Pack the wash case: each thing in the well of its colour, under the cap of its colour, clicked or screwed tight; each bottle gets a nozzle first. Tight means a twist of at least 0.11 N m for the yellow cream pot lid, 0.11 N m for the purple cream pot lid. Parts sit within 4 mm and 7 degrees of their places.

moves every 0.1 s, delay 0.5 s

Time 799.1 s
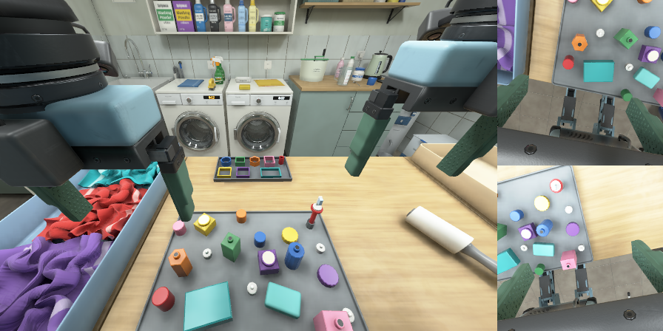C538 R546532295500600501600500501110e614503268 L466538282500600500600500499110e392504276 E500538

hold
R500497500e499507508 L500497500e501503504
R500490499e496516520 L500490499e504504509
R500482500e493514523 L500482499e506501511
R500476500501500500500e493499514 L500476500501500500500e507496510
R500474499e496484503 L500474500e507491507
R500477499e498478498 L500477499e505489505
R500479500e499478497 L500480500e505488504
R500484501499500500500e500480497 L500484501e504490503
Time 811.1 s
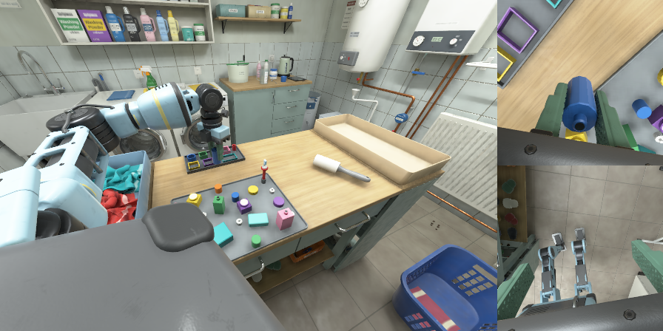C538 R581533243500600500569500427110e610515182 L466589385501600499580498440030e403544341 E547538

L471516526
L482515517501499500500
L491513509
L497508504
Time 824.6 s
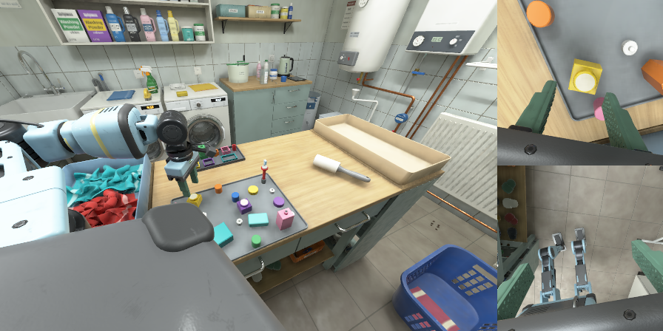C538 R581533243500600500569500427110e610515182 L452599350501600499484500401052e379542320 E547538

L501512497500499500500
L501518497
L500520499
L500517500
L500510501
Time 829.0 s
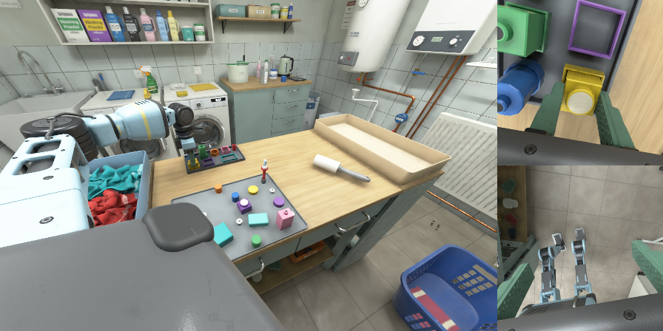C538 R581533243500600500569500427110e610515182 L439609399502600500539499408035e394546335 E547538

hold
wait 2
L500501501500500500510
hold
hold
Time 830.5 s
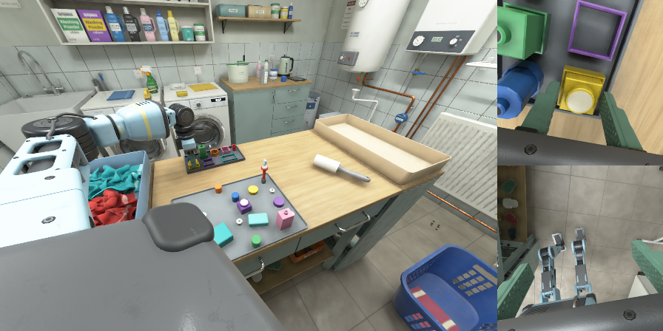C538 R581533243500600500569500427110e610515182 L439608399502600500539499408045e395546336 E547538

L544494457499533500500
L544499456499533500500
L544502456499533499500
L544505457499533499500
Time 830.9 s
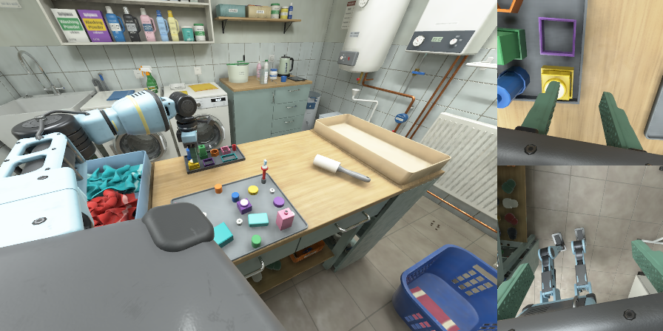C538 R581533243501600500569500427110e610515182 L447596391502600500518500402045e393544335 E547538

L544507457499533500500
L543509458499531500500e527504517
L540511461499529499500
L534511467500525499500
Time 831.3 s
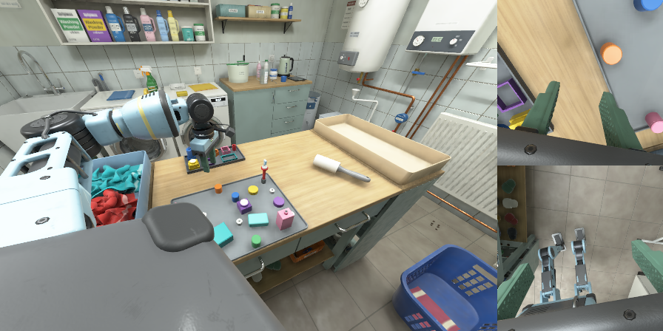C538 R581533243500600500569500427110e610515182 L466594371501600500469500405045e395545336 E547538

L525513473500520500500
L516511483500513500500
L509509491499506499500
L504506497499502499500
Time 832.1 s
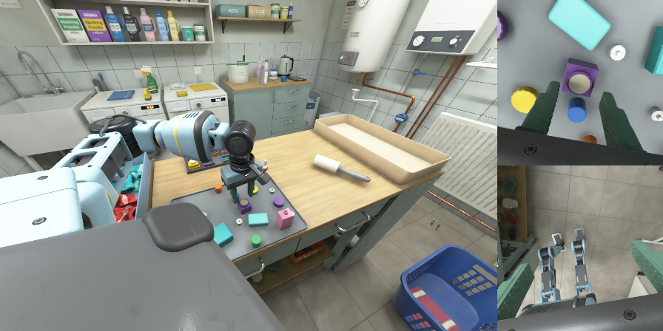C538 R581533243500600500569500427110e609515182 L494602343501600499412500452045e416550348 E547538

L499504500
L499507500
L500511500
L500514500
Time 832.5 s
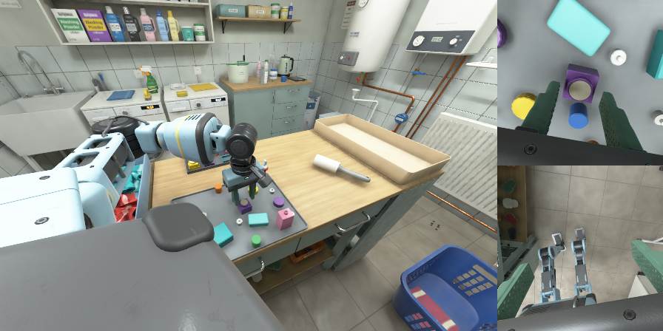C538 R581533243500600500569500427110e610515182 L495603342501600499411500454045e417551348 E547538

L500512500
L500508501
hold
L500501500
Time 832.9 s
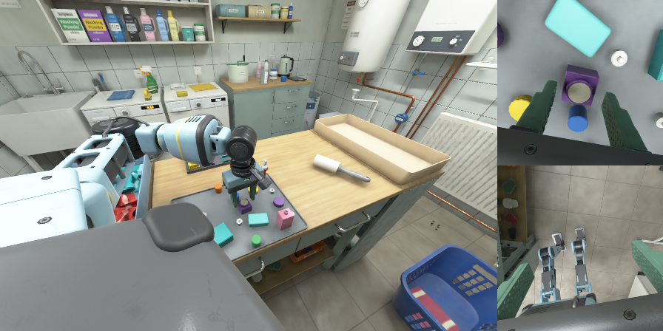C538 R581533243500600500569500427110e610515182 L495605342501600499411500454051e417551348 E547538

hold
hold
L500500500500499500479
hold
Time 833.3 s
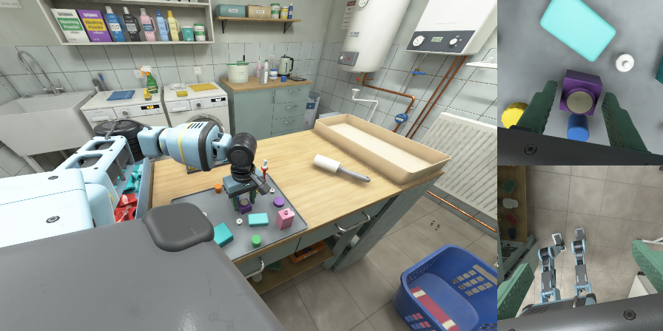C538 R581533243500600500569500427110e610515182 L495610342501600499411500454051e417553348 E547538

hold
hold
hold
L500500500500500500494
hold
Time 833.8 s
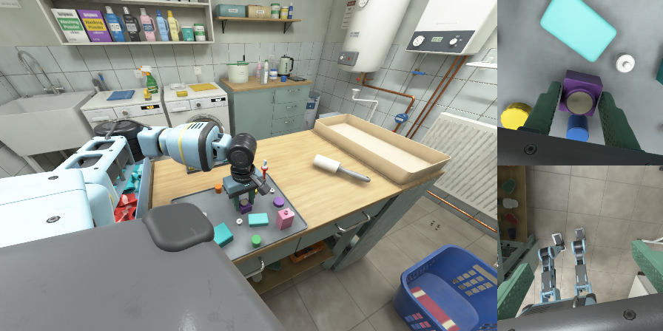C538 R581533243500600500569500427110e610515182 L495610342501600499412500453038e417553348 E547538

hold
L500493500
L499485502500499500500
L494474511500493499500
L486467521500486500500
L478469533500478500500
L471476543500471500500
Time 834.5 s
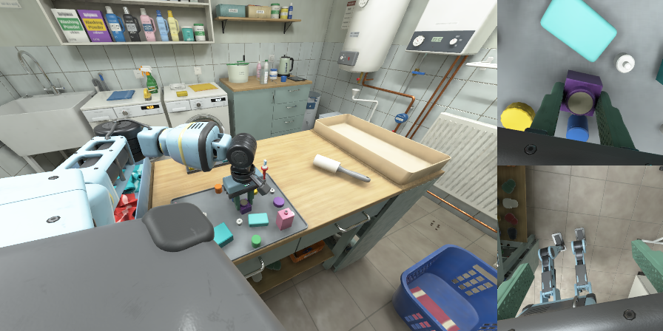C538 R581533243500600500569500427110e610515182 L495610342501600499412500453035e417553348 E547538

L468483548500468500500
L467488550500466501500
L466493551500466501500
L466497551500466500500
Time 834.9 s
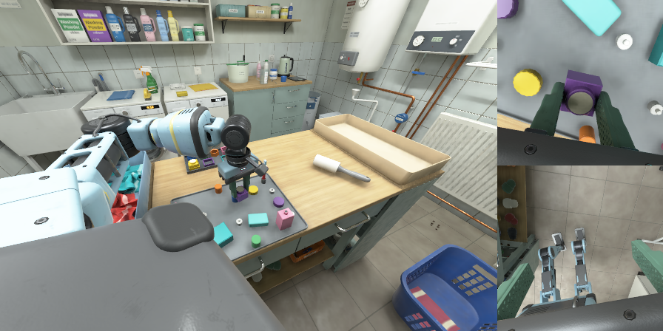C538 R581533243500600500569500427110e610515182 L491598349502600499420501440035e414549347 E547538

L466502551501466500500
L466506550501466501500
L468512547501468501500e503499503
L472517542501471501500
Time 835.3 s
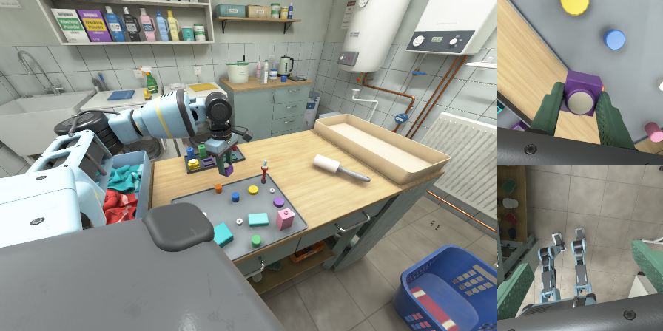C538 R581533243500600500569500427110e610515182 L477591370502600499458500409035e405546342 E547538

L479521533501478500500
L486524521501486500500
L493519511501493500500
L498513504
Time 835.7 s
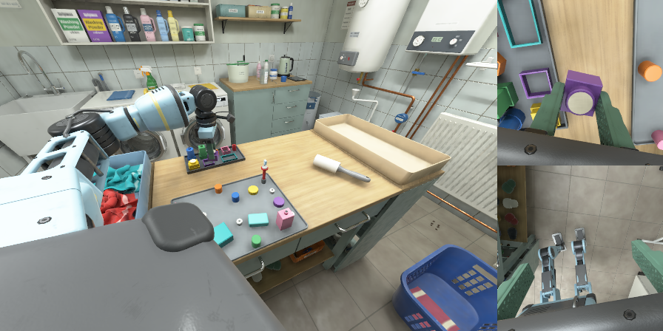C538 R581533243500600500569500427110e610515182 L462592392503600499509499400035e403546341 E547538

hold
L500502500500500501500
hold
hold
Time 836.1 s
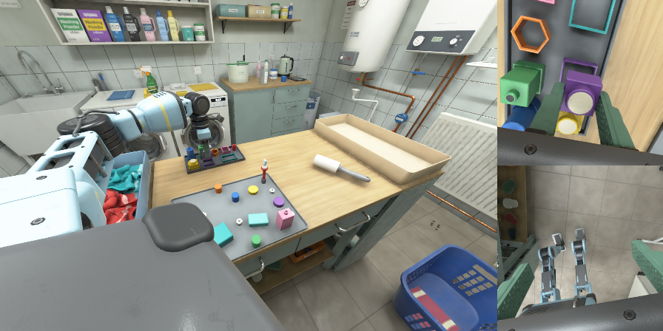C538 R581533243501600500569500427110e610515182 L453601405503600500538499408035e405547343 E547538

L500503500
L501506499500500499500
L501511499
L500513500
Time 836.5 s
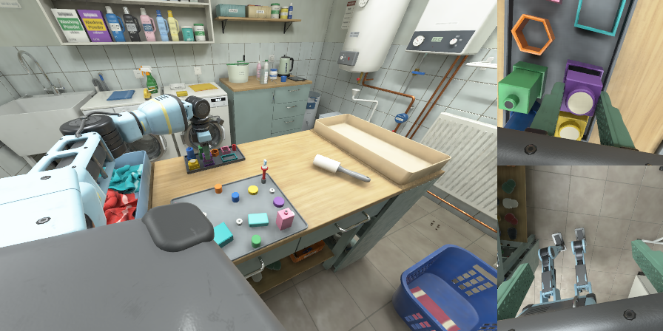C538 R581533243500600500569500427110e610515182 L453604406502600500539500408035e406548343 E547538

L500511500
L500508500
hold
hold
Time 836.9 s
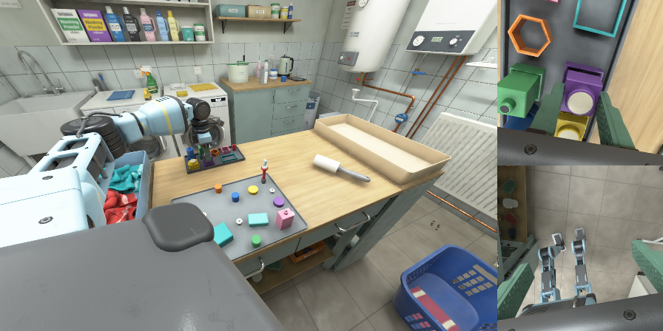C538 R581533243500600500569500427110e610515182 L453606405503600501539499408035e406548343 E547538

hold
L500501500500500500510
hold
L500501500
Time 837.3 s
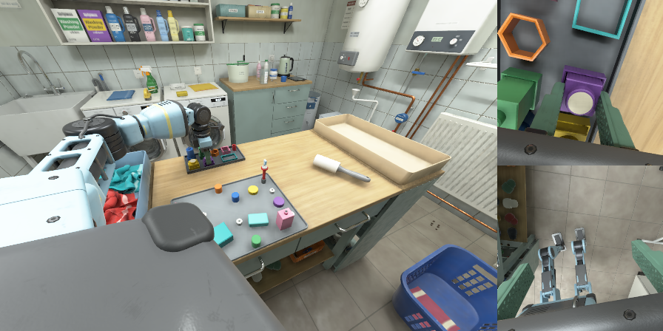C538 R581533243500600500569500427110e610515182 L453610405503600500539499408035e406549343 E547538

hold
L500499500
L500493500
L501484499
L505472493500501500500
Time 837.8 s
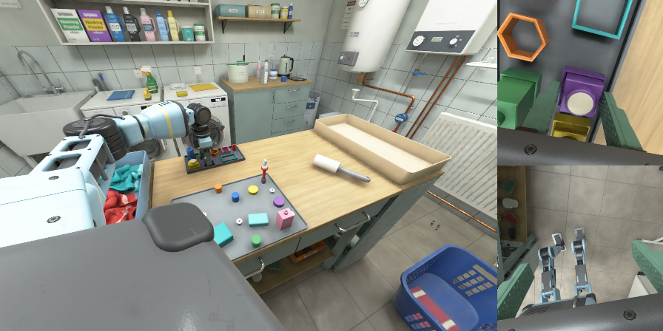C538 R581533243500600500569500427110e610515182 L453610405503600500539499408045e406549343 E547538

L512464483499502500500
L522467470499503500500
L530476458500505501500
L534486452500506501500
L536494450499506500500
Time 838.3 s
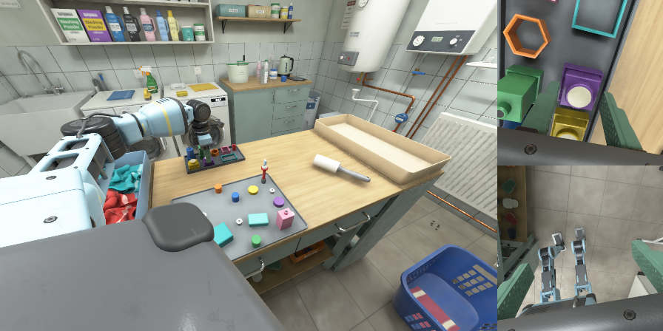C538 R581533243500600500569500427110e610515182 L454605405503600500539499408045e406549343 E547538

L537500449499506499500e504498503
L537504449499506500500e508499505
L536507449499506500500
L536510449499506500500
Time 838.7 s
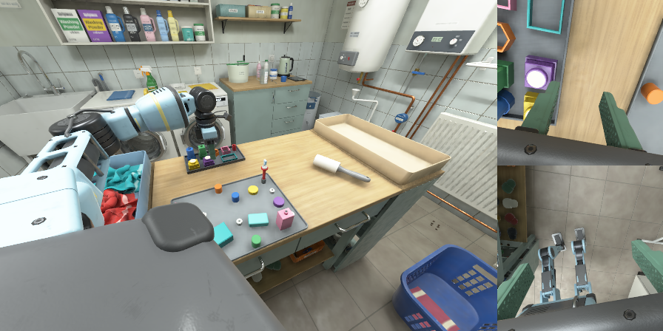C538 R581533243500600500569500427110e610515182 L464593390502600500533500406045e403546341 E547538

L536511449499506499500
L535513451499506499500
L534515453499506500500e532508512
L531517456499506500500e534507511
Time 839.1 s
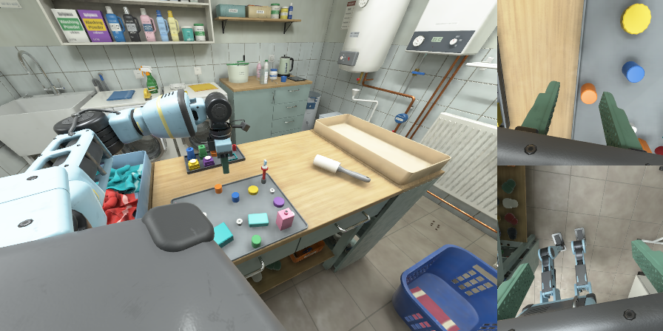C538 R581533243500600500569500427110e610515182 L480593368501600500525500403045e405546343 E547538

L526517463499505500500
L519515473499503500500
L512512483
L506509491500501499500
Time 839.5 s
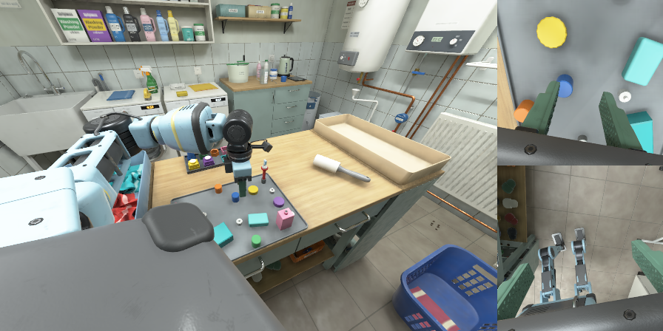C538 R581533243501600500569500427110e610515182 L495598346502600499516499401045e415549347 E547538

L502505497
hold
hold
hold
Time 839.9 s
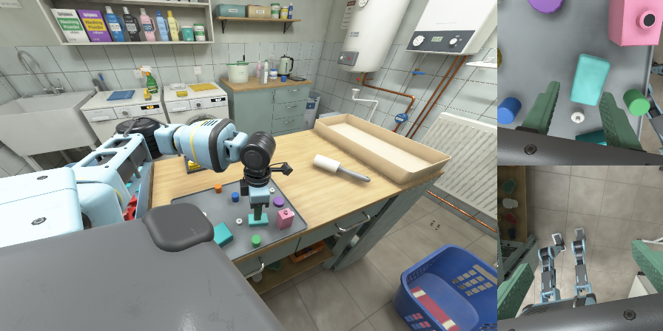C538 R581533243500600500569500427110e609515182 L505605331501600498510498400045e428552351 E547538

L500504500500500501507
L500509500500501501500
L500510500
L500507500
L500504500
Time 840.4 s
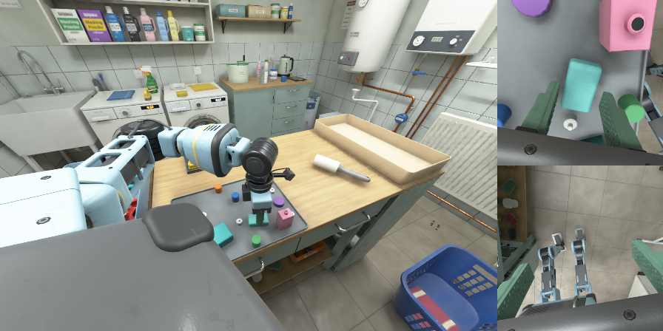C538 R581533243501600500569500427110e610515182 L506607330502600498509498400045e430554351 E547538

hold
hold
hold
L500500500500500500479
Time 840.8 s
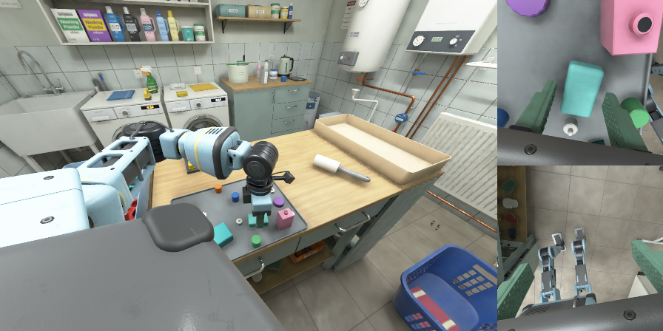C538 R581533243500600500569500427110e610515182 L506610330501600498508498400052e431555351 E547538

hold
hold
hold
hold
L500500500500500500494
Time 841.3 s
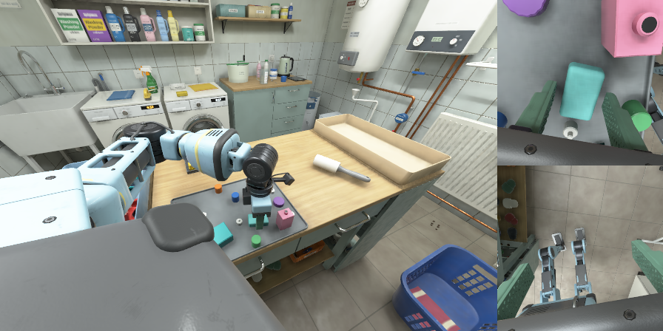C538 R581533243500600500569500427110e610515182 L506611330501600498508498400052e431555351 E547538

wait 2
L499494503
L497487508500499500500
L493480520500497500500
L488477533500496500500
L484476544500495500500
L482478551501495500500
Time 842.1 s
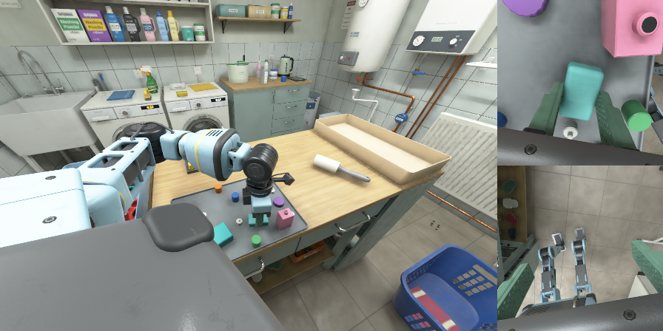C538 R581533243500600500569500427110e610515182 L506611330501600498508498400037e431555351 E547538

L481481554501495500500e481490495
L480484555501494500500e487490496
L480487556501493500500
L480490556501494500500
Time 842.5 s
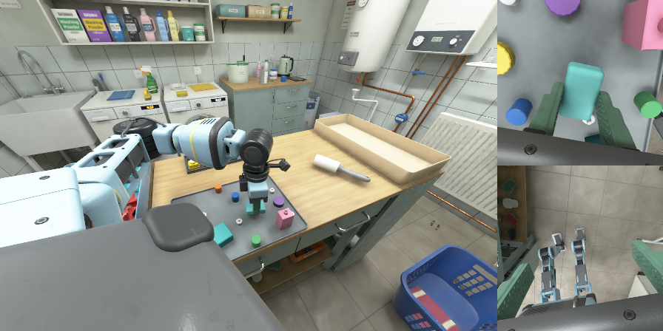C538 R581533243500600500569500427110e609515182 L503603338501600498512498401037e426552350 E547538

L480492557501494500500
L480495557501494500500
L480500557501494501500
L480505556501494501500
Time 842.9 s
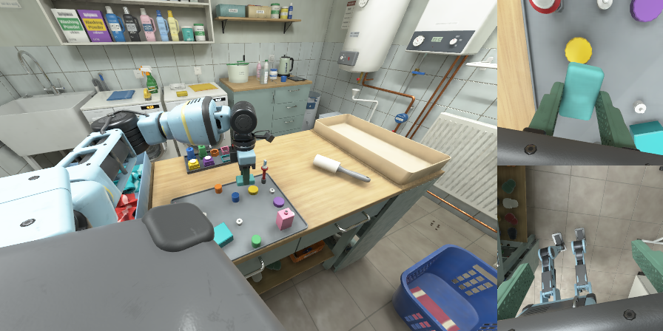C538 R581533243500600500569500427110e610515182 L495594362502600499520498402037e418548348 E547538

L482513552501494500500e519500506
L484520546501495500500e521500506
L489524533e518505504
L494526520501498501500
